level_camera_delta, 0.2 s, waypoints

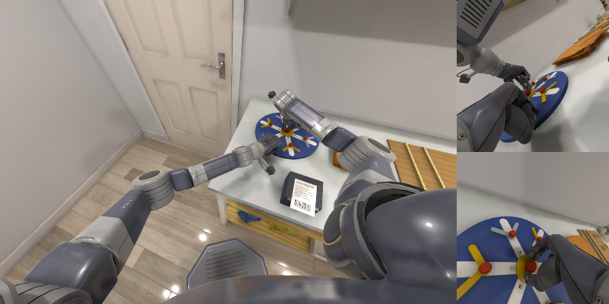R 302 549 559, -1 100 0, 88 1 47, 30, tips 14 24 124, 24 69 125, 6 69 125, -10 40 66, -22 39 60. L 220 565 440, 42 84 35, -64 54 -54, 0, tips 21 -44 80, 17 -51 125, 6 -43 74, -10 -40 66, -22 -38 60. Base. Head -12 53. Camera 585, 0 80 60, 100 0 0

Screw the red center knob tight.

R500500500500500500506t501497501i500503500m500503500r500500500l500500500 L499503500500500500500t500500500i500499500m500500500r500499500l500500501 B500500500
